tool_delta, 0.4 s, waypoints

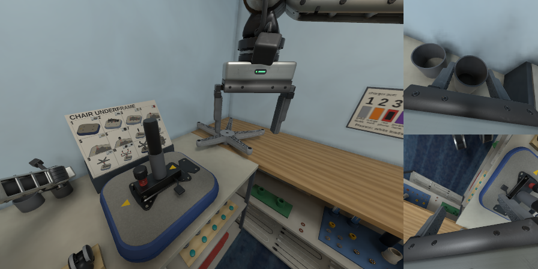R 94 115 261, 0 100 0, -100 0 3, 110. L -658 464 447, -69 57 45, 55 1 83, 64. Base. Head 2 27. Camera 547, 0 46 89, 100 0 0

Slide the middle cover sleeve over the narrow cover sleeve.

L531501460487501508497 B500500500
